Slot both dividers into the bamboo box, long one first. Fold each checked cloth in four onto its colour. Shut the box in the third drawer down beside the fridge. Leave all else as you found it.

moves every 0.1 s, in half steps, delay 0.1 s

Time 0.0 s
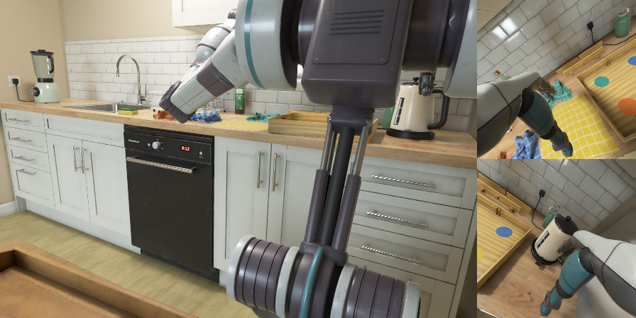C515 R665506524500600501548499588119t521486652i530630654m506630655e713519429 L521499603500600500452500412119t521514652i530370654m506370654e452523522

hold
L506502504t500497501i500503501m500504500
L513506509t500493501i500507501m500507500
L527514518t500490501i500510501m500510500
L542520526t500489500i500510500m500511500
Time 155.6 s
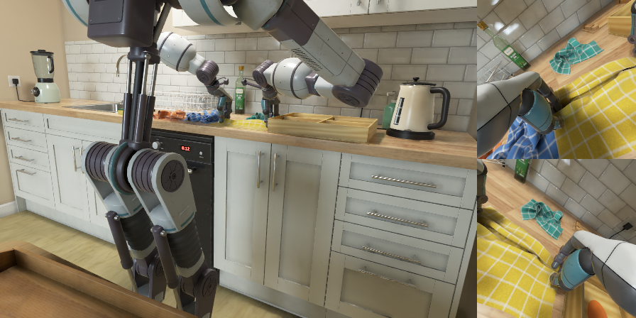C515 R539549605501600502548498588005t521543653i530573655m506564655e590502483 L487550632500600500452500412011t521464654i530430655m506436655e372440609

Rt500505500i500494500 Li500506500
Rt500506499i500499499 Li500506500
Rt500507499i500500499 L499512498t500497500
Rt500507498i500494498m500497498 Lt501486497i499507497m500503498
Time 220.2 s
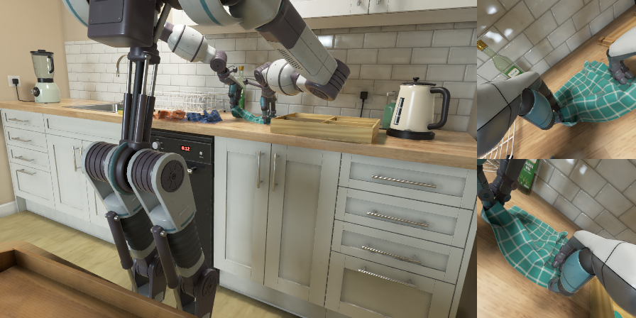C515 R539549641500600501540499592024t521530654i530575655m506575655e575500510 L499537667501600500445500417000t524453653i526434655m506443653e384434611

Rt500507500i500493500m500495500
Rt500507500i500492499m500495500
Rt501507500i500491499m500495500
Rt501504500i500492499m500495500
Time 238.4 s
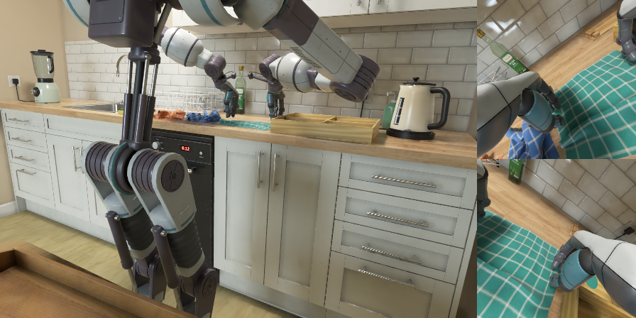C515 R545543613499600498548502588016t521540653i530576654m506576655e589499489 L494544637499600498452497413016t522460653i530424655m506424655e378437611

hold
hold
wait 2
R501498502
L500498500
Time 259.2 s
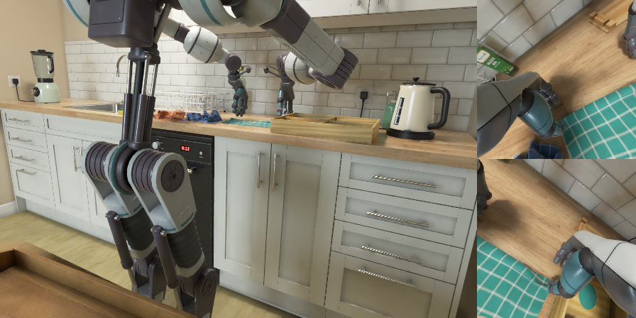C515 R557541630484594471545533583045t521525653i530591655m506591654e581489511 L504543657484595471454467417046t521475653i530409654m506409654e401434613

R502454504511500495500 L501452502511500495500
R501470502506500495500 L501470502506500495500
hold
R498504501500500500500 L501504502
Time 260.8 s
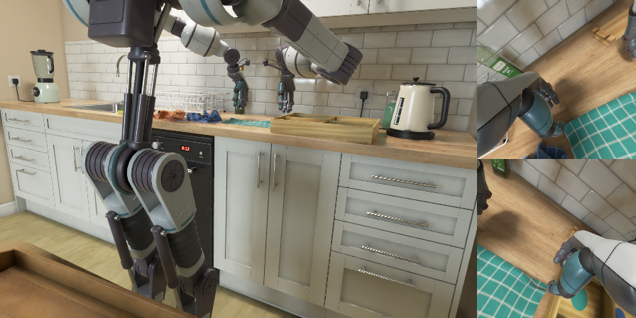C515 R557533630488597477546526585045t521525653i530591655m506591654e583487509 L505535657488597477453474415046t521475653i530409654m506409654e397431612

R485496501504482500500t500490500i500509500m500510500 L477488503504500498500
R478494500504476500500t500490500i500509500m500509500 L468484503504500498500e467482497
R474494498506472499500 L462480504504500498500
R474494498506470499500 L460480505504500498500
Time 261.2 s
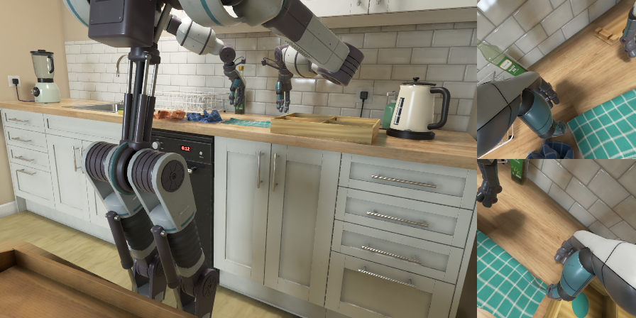C515 R554532631492597479533523591067t521515653i530601655m506602654e584488508 L499532658489597479453477415046t521475653i530409654m506409654e392429612

R475494499507470501500e507496492 L460480505504500498500
R473494500505470502500 L460482505504500498500
R473492500505470502500 L460480505504500498500
R473494500507468501500 L460480505504500498500
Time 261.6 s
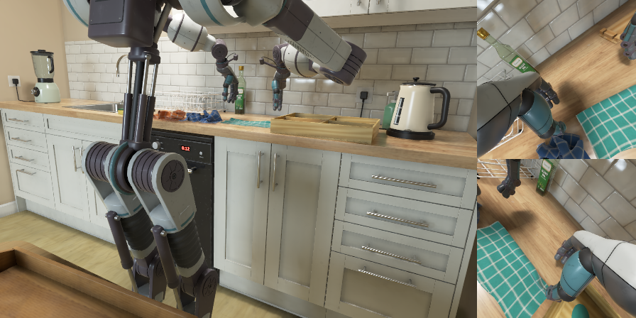C515 R547531630497598482508518598070t521513653i530603655m506603654e585487506 L489527660491598483453481414046t521475653i530409654m506409654e380426610

R473494500507470501500 L460480505504500498500
R472494498504470500500 L460482505504500498500e459488490
R472498498504470500500 L459484503504500498500e458488488
R475502499505470502500 L456482502504500498500e455492487
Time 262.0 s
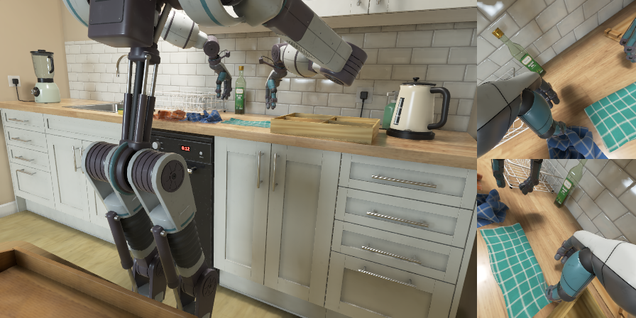C515 R542530630502599487485513598070t521513653i530603655m506603654e585488506 L481523661492599486452484413046t521475653i530409654m506409654e370424608

R476504501505470502500 L456484502504500498500e452496484
R475506499505470502500 L455488500504500498500e452498484
R475506499505470504500 L453488501504500498500e451498483
R474512498504470503500 L450490499504500498500e448502482
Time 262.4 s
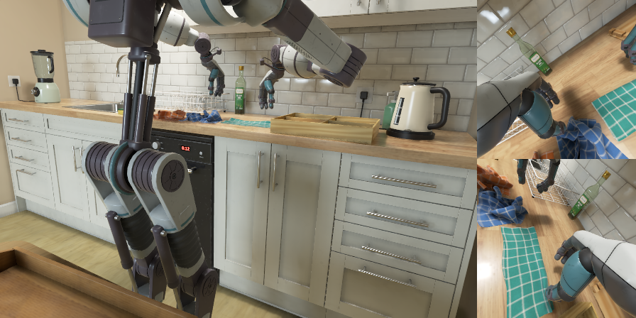C515 R537531630503600491466510594070t521513653i530603655m506603654e585489506 L472520661494599490452488413046t521475653i530409654m506409654e362423605

R475514499504470503500 L450490499503500496500e446502478
R475518499504468503500 L449494497504500498500
R476518501505468504500 L449492497504500498500
R475522499503470505500 L448496495504500498500
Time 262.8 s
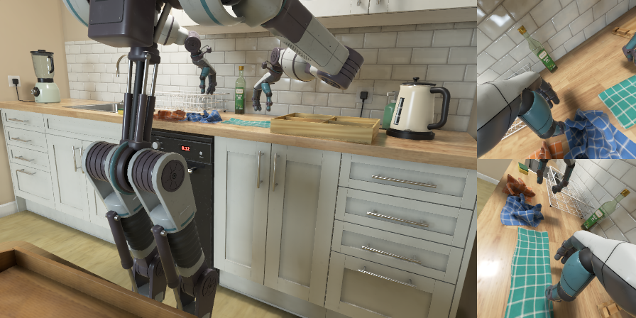C515 R531534631503600495442505581070t521513653i530603655m506603654e582491507 L460517661496600493452492413046t521475653i530409654m506409654e348424599

R477522498502470504500 L446494496505500497500
R476518501504470503500 L446492496505500497500
R475520499502470504500 L446494496503500496500
R476520497502470504500 L448496495503500496500
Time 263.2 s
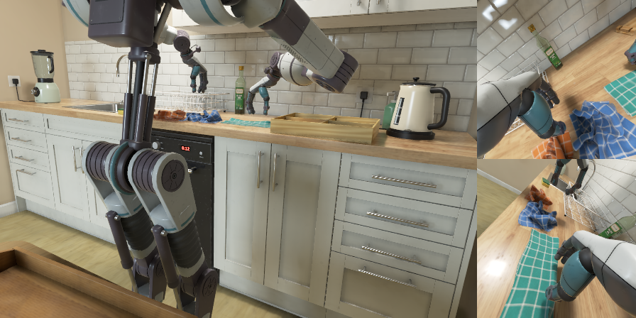C515 R526539630501600498425502566070t521513653i530603655m506603654e579494510 L448516660498600497452496412046t521475653i530409654m506409654e336427593

R475518499504470503500 L451494496504500498500e448526468
R478518500504472503500 L453496497504500498500
R484516499501480502500 L465498498
R492506502501488502500 L479494499502500499500
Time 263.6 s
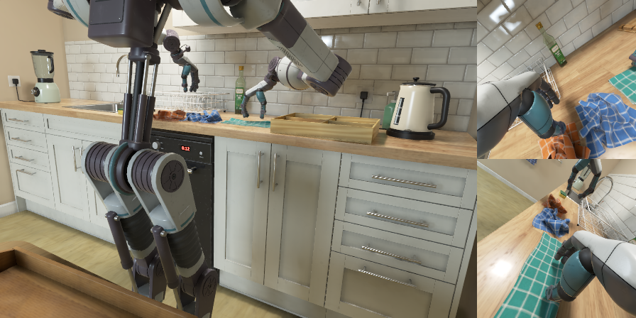C515 R521542630500600501414500551070t521513653i530603655m506603654e576496512 L439515660500600499452499412046t521475653i530409654m506409654e327431587

R496502500 L490498498
hold
hold
hold
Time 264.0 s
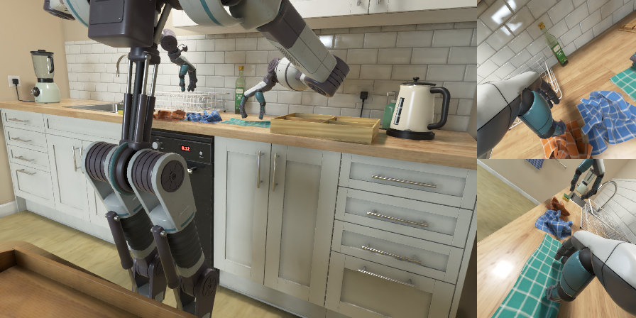C515 R520543630499600501412499548070t521513653i530603655m506603654e575497513 L437515660500600500452500412046t521475653i530409654m506409654e325432585

hold
hold
L501500502
R503502501e501492502
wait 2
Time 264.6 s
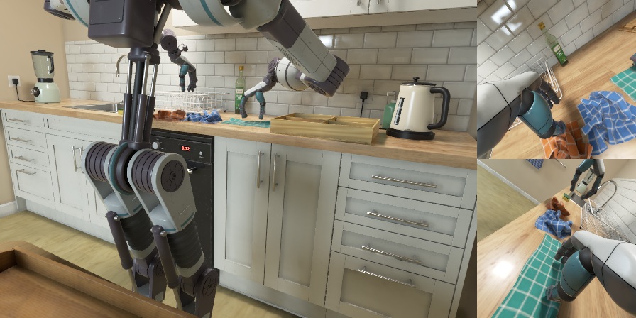C515 R520543630499600501412499548070t521513653i530603655m506603654e575496513 L438515660500600500452500412046t521475653i530409654m506409654e325432585

R497502499
hold
R500500500
R500506500
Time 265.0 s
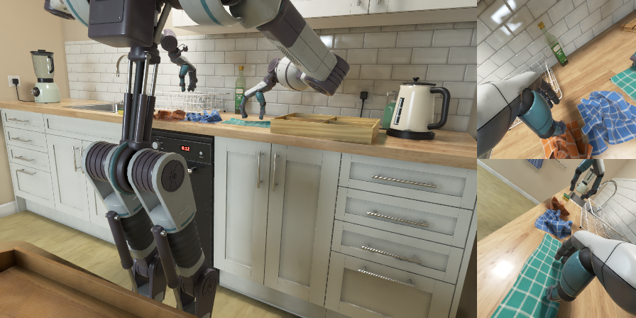C515 R520543631499600501412499548070t521513653i530603655m506603654e575495513 L438515660500600500452500412046t521475653i530409654m506409654e325432585

R498514501
R496518502
R496524502
R498524501
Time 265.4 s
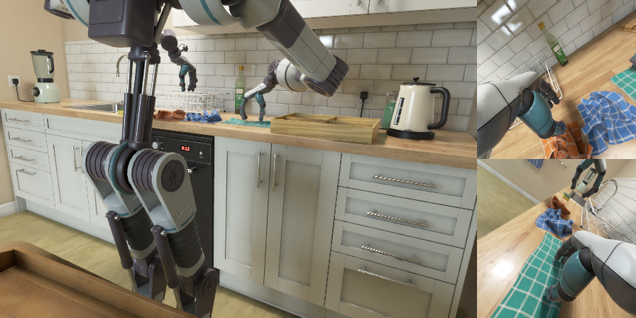C515 R520546631499600501412499548070t521513653i530603655m506603654e574497513 L438515660500600500452500412046t521475653i530409654m506409654e325432585

R498520501
R498514501
R500510500
R500510500i500501500
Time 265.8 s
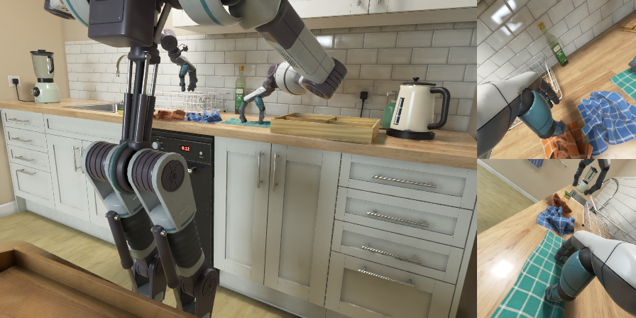C515 R519549631499600501412498548070t521512653i530602655m506603654e573498513 L438514660500600500452500412046t521475653i530409654m506409654e325432585

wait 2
Rm500501501
Rt500505500i500497500m500497500 L501500502
Rt500506500i500495500m500495500
hold
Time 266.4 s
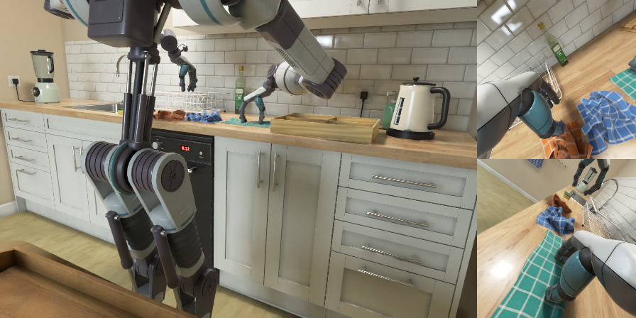C515 R519549631499600501412498548068t521513653i530602655m506602654e573498513 L438515660500600500452500412046t521475653i530409654m506409654e325432585

Rt501505500i500495500m500495500
Rt501505500i500495500m500495500
Ri500495500
Rt500504500i500495500m500496500
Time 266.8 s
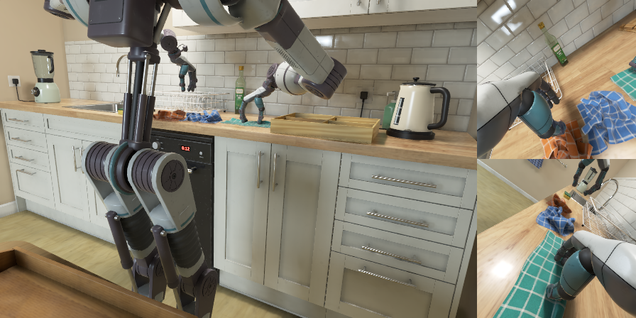C515 R519549631499600501412498548059t521517653i530598655m506596654e573498513 L437515660500600500452500412046t521475653i530409654m506409654e325432585

Rt500504500i500495500m500496500
Rt500504500i500495500m500496500
Rt500504500i500495500m500496500
Rt500504500i500495500m500496500
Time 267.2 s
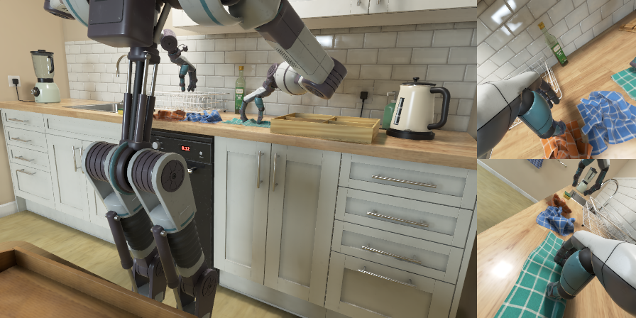C515 R519549631499600501412498548052t521521653i530594655m506591654e573498513 L438515660500600500452500412046t521475653i530409654m506409654e325432585

Rt500504500i500495500m500496500
Rt500504500i500495500m500496500
Rt500504500i500495500m500496500
Rt500504500i500495500m500496500
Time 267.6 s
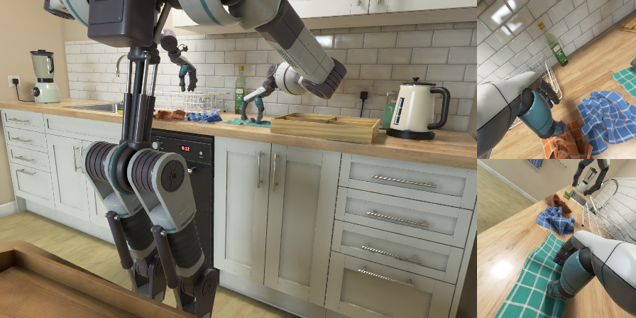C515 R519549631499600501412498548044t521524653i529590655m506587654e573498513 L438515660500600500452500412046t521475653i530409654m506409654e325432585

Rt501504500i500495500m500496500
Rt501505500i500495500m500496500
Ri500495500m500496500
Rt500505500i500495500m500496500
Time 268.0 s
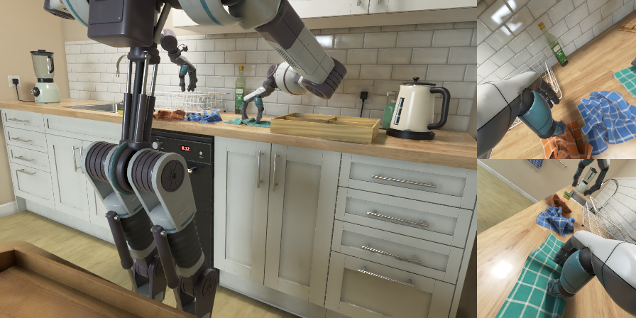C515 R519549631499600501412498548035t521528653i529585655m506582654e573498513 L438515660500600500452500412046t521475653i530409654m506409654e325432585

Rt500505500i500495500m500496500
Rt500505500i500495500m500496500
Rt500505500i501495500m500496500
Rt500505500i501495500m500496500
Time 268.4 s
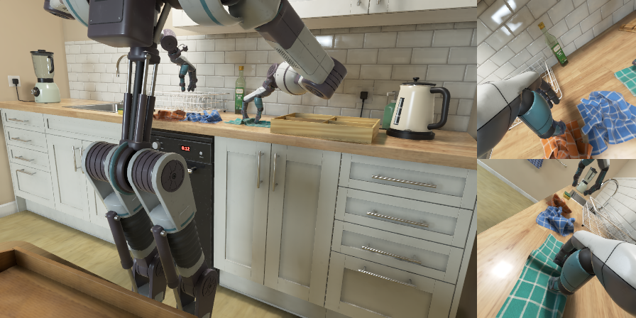C515 R519549631499600501412498548024t521533653i529579655m506577654e573498513 L438515660500600500452500412046t521475653i530409654m506409654e325432585

Rt500505500i500495500m500496500
Rt500505500i500495500m500496500
Rt500505500i500495500m500496500
Rt500505500i500495500m500495500
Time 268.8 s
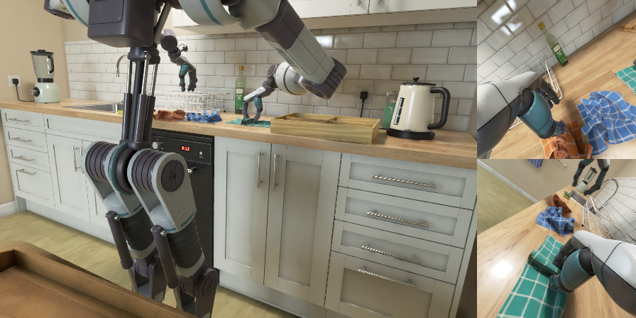C515 R519549631499600501412498548013t521539653i530574655m506572654e573498513 L438515660500600500452500412046t521475653i530409654m506409654e325432585

Rt500505500i500495500m500495500
Rt500506500i500495500m500495500
Rt500506500i500494500m500495500
Rt500508500i500499500m500495500
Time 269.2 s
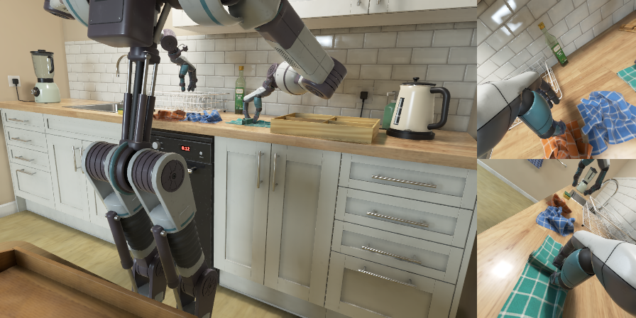C515 R519549631499600501412498548004t521543654i530568655m506567655e573498513 L437515660500600500452500412046t521475653i530409654m506409654e325432585

Rt501509498i500495498m500497499
Rt502521493i499487495m500493496
Rt503531488i499479492m501489494
Rt504533486i499478491m501488494
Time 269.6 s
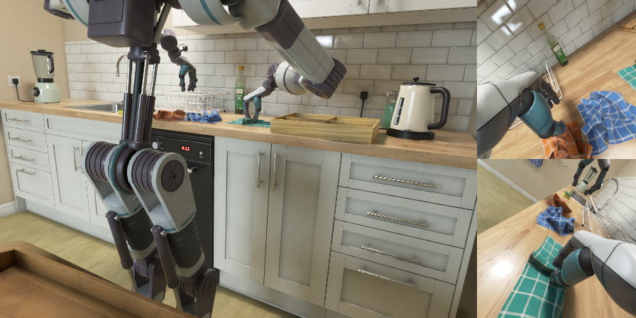C515 R519549631499600501412499548000t521545654i530566655m506564655e573498513 L438515660500600500452500412046t521475653i530409654m506409654e325432585

hold
Ri499479491
hold
hold
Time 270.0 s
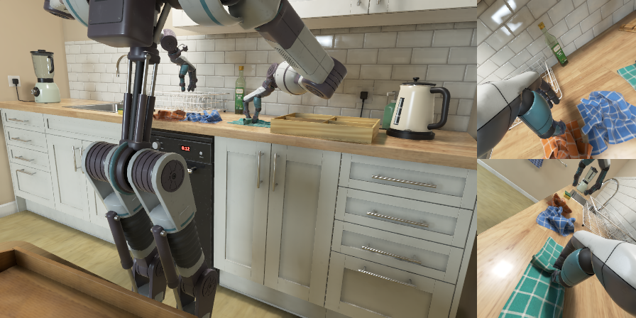C515 R519549631499600501412499548000t520546654i526565655m506563654e573498513 L437515660500600500452500412046t521475653i530409654m506409654e325432585

hold
Rt505533487
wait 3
R503504501
R503492501
R505472502
R505452502
R505440502
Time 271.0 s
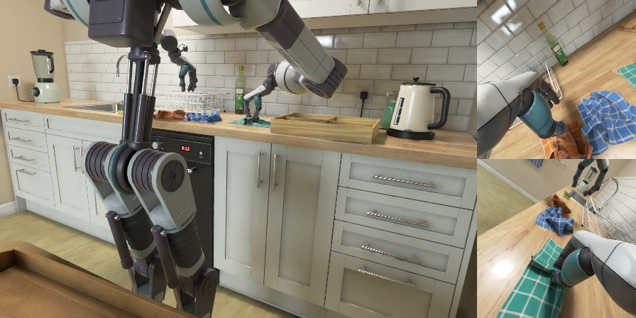C515 R520546631499600501412499548000t520546654i526565655m506563654e574497513 L438515660500600500452500412046t521475653i530409654m506409654e325432585

R504440500
R510442502e513468509
R518446504
R527452504
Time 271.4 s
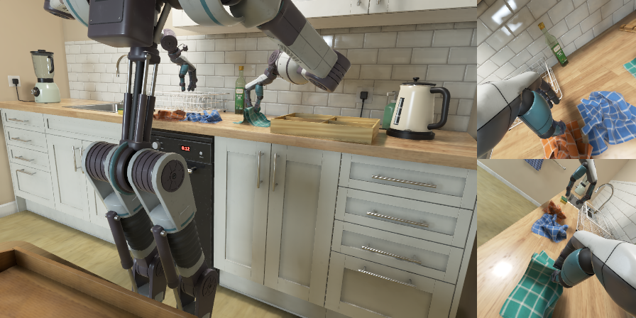C515 R521533632499600501412499548000t520546654i526565655m506563654e576491515 L438514660500600500452500412046t521475653i530409654m506409654e325432585

R533458503
R544464502
R551468503
R556470505
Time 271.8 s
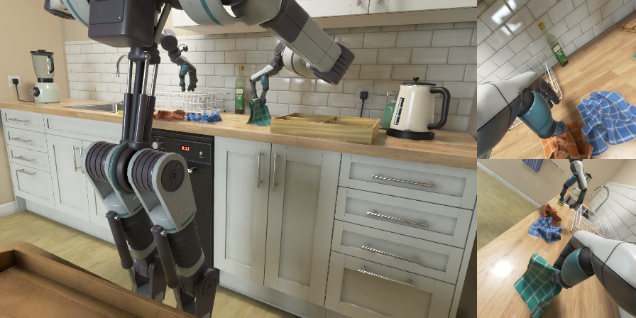C515 R530523632499600501412499548000t520546654i526565655m506563654e580485515 L438515660500600500452500412046t521475653i530409654m506409654e325432585

R556472505
R554476504
R548476502
R535480502
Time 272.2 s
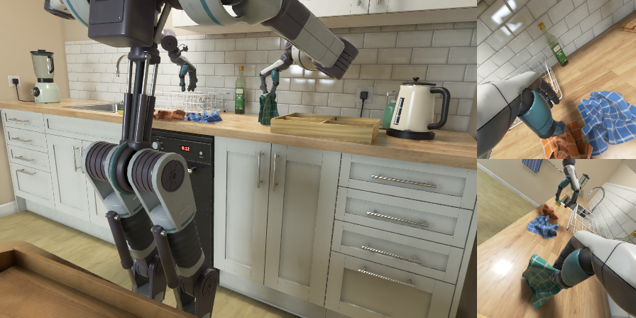C515 R540517633499600501412499548000t520546654i526565655m506563654e581482515 L438515660500600500452500412046t521475653i530409654m506409654e325432585

R521488502
hold
R503500501
hold
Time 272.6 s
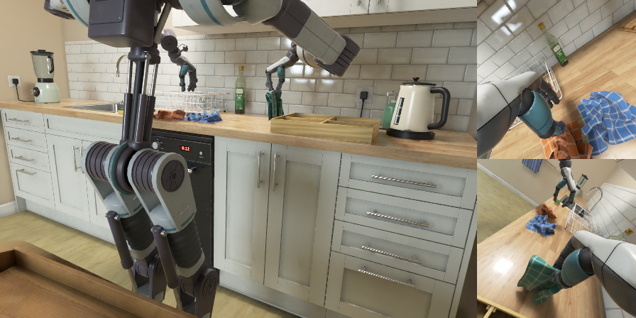C515 R546514634499600501412499548000t520546654i526565655m506563654e582480515 L438515660500600500452500412046t521475653i530409654m506409654e325432585

hold
hold
hold
hold
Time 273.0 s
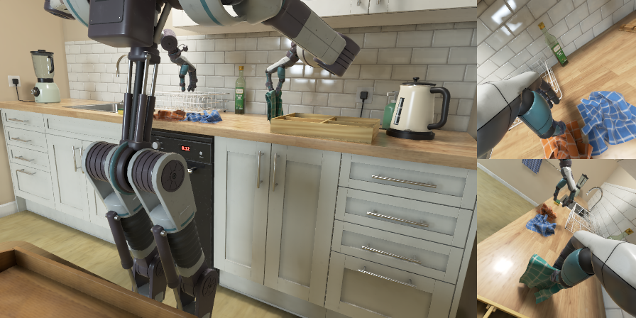C515 R546514634499600501412499548000t520546654i526565655m506563654e582480515 L438515660500600500452500412046t521475653i530409654m506409654e325432585

hold
hold
hold
hold
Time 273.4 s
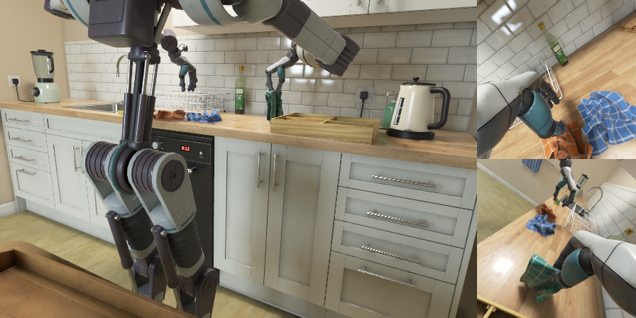C515 R546514634499600501412499548000t520546654i526565655m506563654e582480515 L438515660500600500452500412046t521475653i530409654m506409654e325432585

hold
hold
hold
hold
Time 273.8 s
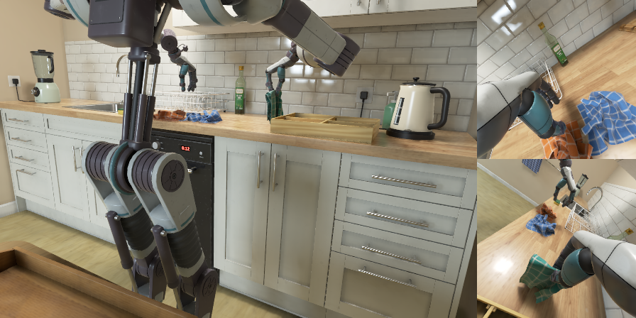C515 R546514634499600501412499548000t520546654i526565655m506563654e582480515 L438515660500600500452500412046t521475653i530409654m506409654e325432585

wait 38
R504500498
R511500495e508492494
R521500489
R533500485
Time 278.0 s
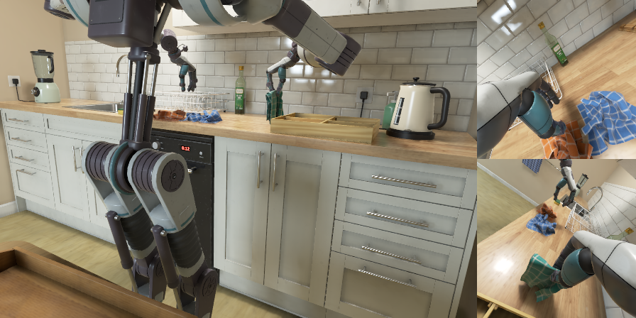C515 R547514633499600501412499548000t520546654i526565655m506563654e583479514 L438515660500600500452500412046t521475653i530409654m506409654e325432585

R537502481
R538502483
R538502483
R539502480
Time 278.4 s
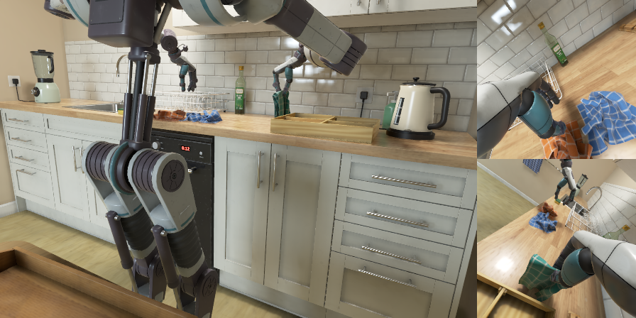C515 R555514629499600501412499548000t520546654i526565655m506563654e586479511 L438515660500600500452500412046t521475653i530409654m506409654e325432585

R539502480
R537502481
R538506483
R538508483
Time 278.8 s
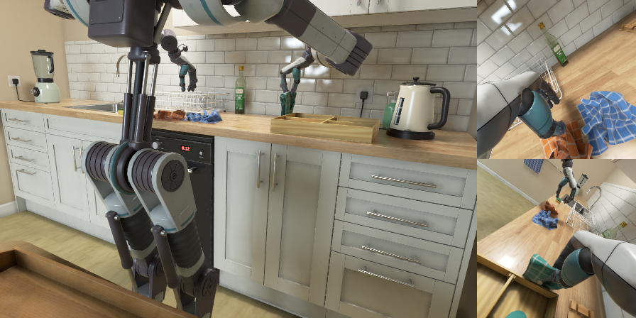C515 R564515625499600501412499548000t520546654i526565655m506563654e588479506 L438515660500600500452500412046t521475653i530409654m506409654e325432585

R536510482499500503500
R535512480502500504500e513502478
R535516480503500505500e514506475
R535518480503500505500e511510477
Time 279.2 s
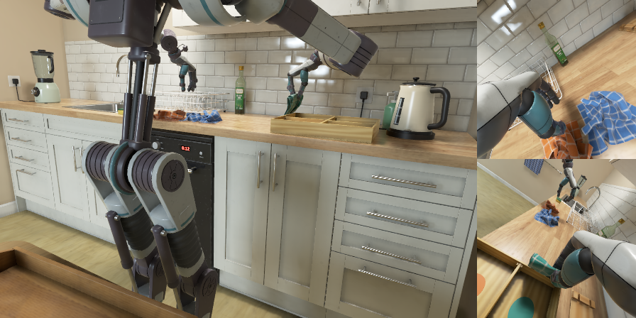C515 R572518621497600502412497548000t520546654i526565655m506563654e591480502 L438515660500600500452500412046t521475653i530409654m506409654e325432585

R533522481503500505500e507512478
R536520482503500505500e507510478
R534522483504500507500e506512481
R531526482504500507500
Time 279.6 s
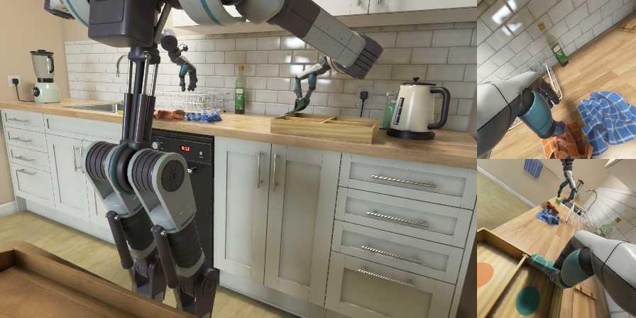C515 R579522617493600504413492548000t520546654i526565655m506563655e593482497 L438515660500600500452500412046t521475653i530409654m506409654e325432585

R533522481503500505500
R533522481503500505500
R529524483504500507500
R526524485504500507500
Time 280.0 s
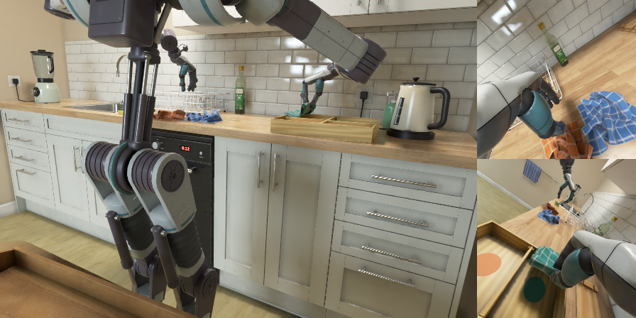C515 R586527613488599507413486548000t520546654i526565655m506563655e594485493 L438515660500600500452500412046t521475653i530409654m506409654e325432585

R520516490
R512510494501500502500
R505504497
R502502499
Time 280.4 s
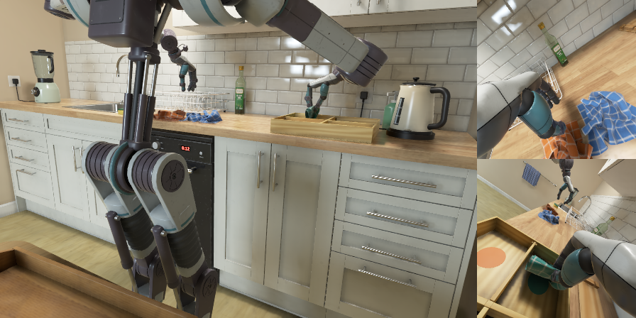C515 R589530611485598508414482547000t520546654i526566655m506563655e594487491 L438515660500600500452500412046t521475653i530409654m506409654e325432585

hold
hold
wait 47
R502502499
R505504497
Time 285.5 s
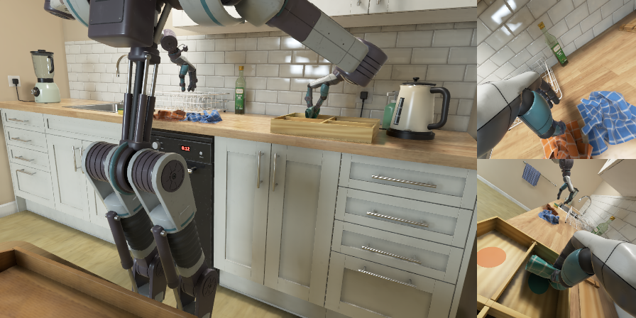C515 R590530612485598508414483547000t520546654i526566655m506563655e594487492 L438515660500600500452500412046t521475653i530409654m506409654e325432585

R510508493
R513512491
R516514492
R516514492
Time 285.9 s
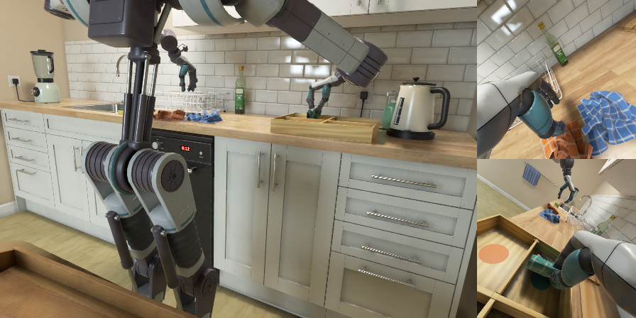C515 R592532610485598508414483547000t520546654i526566655m506563655e594488491 L438515660500600500452500412046t521475653i530409654m506409654e325432585

R516514492
R518516491
R516516492
R514516493
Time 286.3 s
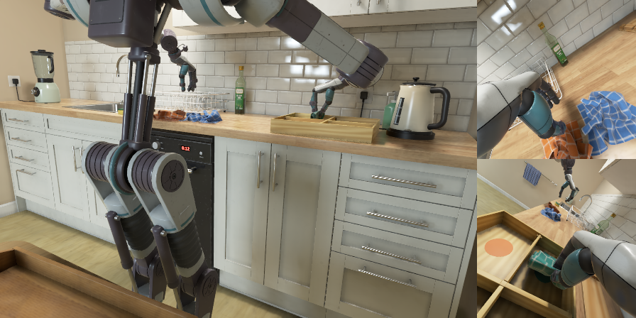C515 R595536608485598508414482547000t520546654i526566655m506563655e594489490 L438515660500600500452500412046t521475653i530409654m506409654e325432585

R511518495
R507520496
R504522495
R505520497e499500498
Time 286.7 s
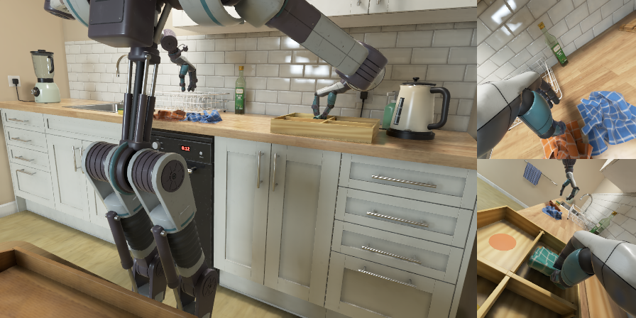C515 R597540607485598508414482547000t520546654i526566655m506563655e594490490 L438515660500600500452500412046t521475653i530409654m506409654e325432585

R504516498
R502508499
hold
R500502500
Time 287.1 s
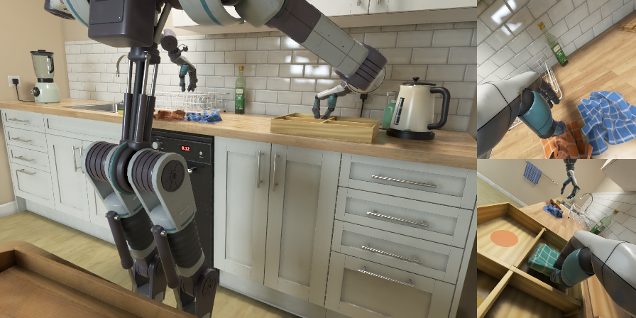C515 R598543607485598508414482547000t520546654i526566655m506563655e593490490 L438515660500600500452500412046t521475653i530409654m506409654e325432585

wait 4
R500498500t505532487m501490495
Rt503522491i503486494m500497497
R500496500t502503497i503504498m500509499
Rt501490499i503515500m500516500
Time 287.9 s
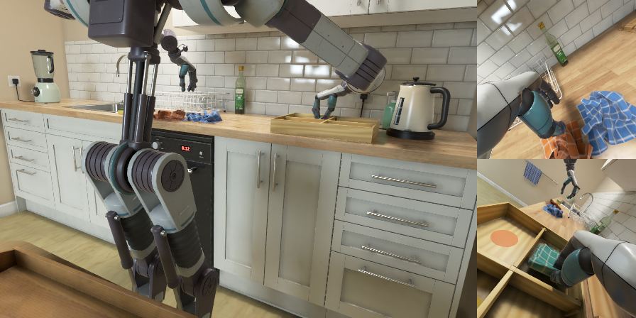C515 R598542607485598508414483547000t520546654i526566655m506564655e593490490 L438515660500600500452500412046t521475653i530409654m506409654e325432585

R500496500t500486500i502519501m500517501
R498496501t500486501i502514500
R498496501t500494501i501504500
R500496500t500499500
